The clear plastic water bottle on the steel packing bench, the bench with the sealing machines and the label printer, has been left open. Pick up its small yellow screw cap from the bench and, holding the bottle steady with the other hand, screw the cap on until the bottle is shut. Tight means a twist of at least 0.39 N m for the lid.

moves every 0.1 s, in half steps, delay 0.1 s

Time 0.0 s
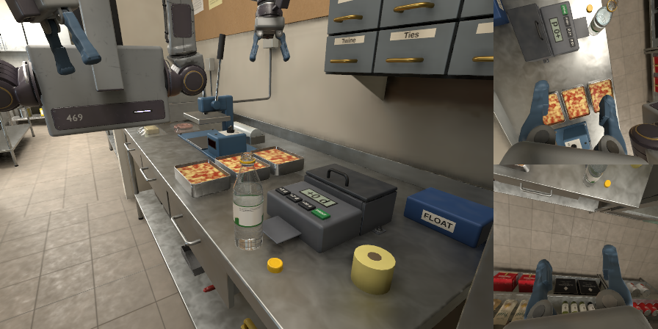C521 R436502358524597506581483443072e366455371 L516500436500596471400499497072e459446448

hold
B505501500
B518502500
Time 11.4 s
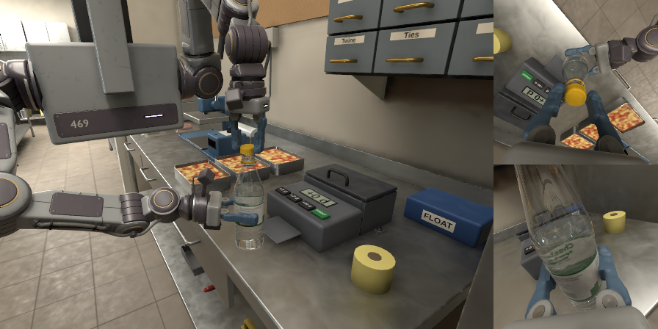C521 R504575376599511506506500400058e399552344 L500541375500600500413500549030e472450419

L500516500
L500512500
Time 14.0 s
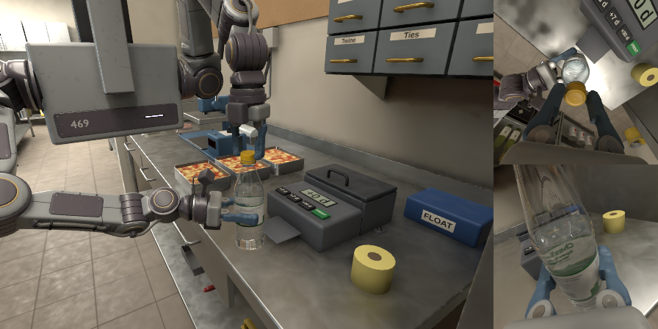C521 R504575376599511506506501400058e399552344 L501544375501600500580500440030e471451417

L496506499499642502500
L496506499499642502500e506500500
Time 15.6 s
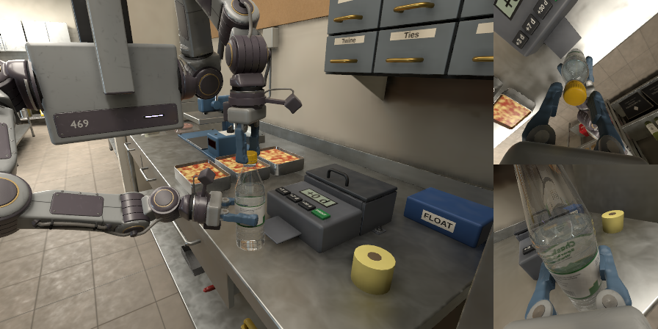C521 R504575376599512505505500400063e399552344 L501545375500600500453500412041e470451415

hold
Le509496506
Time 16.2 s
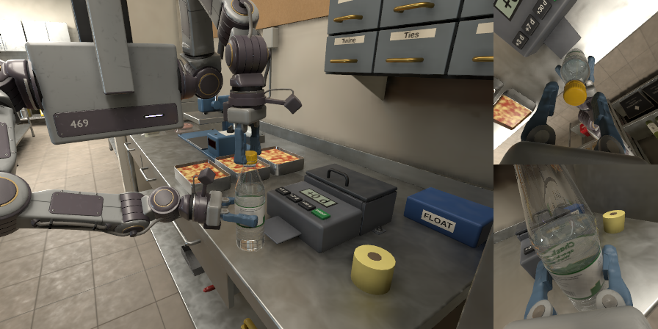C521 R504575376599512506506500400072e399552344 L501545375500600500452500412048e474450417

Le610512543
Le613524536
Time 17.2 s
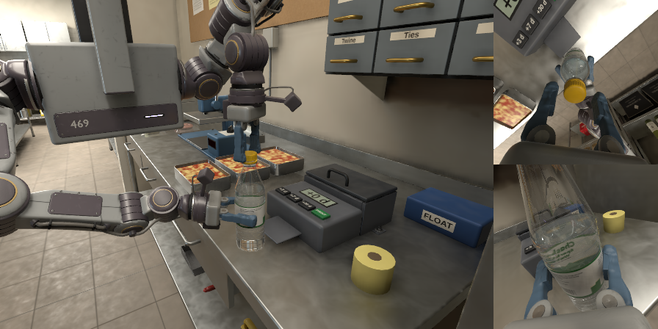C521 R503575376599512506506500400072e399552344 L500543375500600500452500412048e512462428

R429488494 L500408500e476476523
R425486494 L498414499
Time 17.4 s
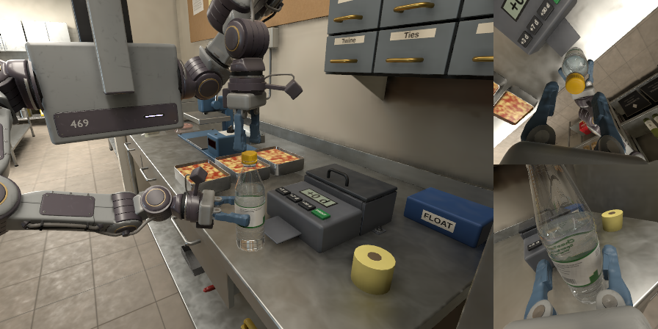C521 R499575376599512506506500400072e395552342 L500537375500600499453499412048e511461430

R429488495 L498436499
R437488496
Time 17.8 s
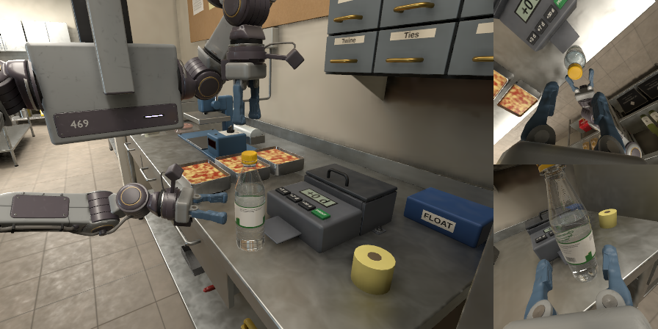C521 R488572375599512506506500400072e386551338 L500525375500600499453499412048e508458433

hold
hold
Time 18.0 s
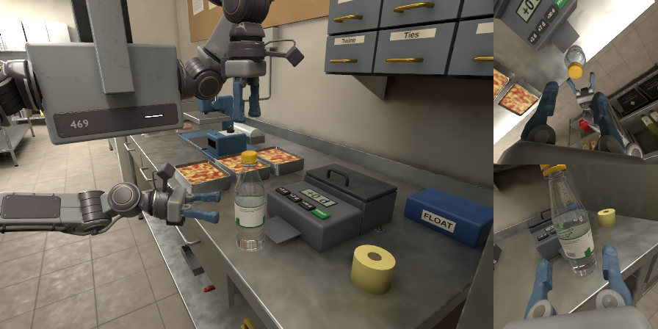C521 R485572375599512506506500400072e384551337 L500525375500600500453500412048e508458433

hold
hold
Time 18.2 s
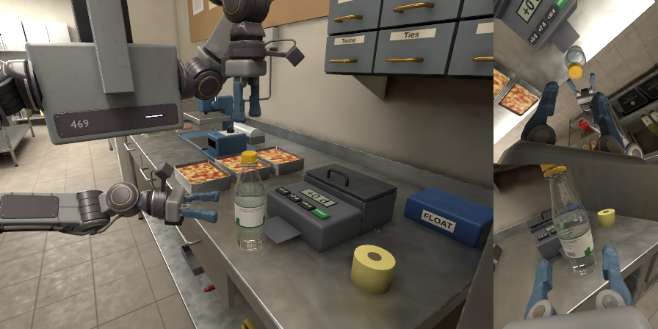C521 R485572375599512506506500400072e383551337 L500525375500600500453500412048e507458433

hold
hold
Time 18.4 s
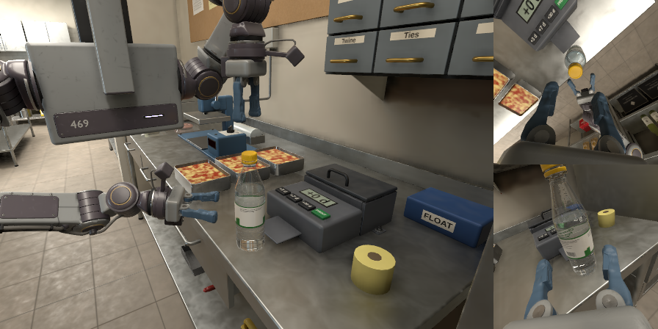C521 R484572375599512506506500400072e383551337 L500525375500600500453500412048e507458433

hold
hold
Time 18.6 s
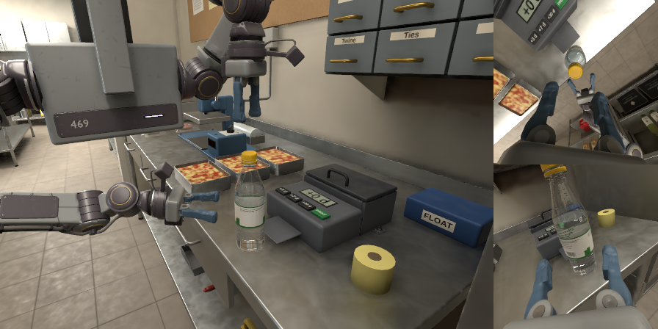C521 R484572375599512506506500400072e383551337 L500525375500600500453500412048e507458432

hold
hold
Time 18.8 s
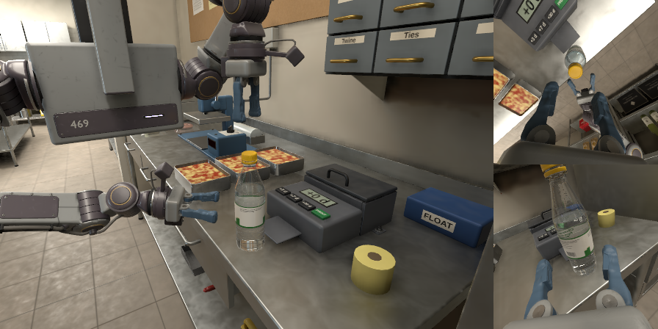C521 R484572375599512506506500400072e383551337 L500525375500600500453500412048e507458432

done
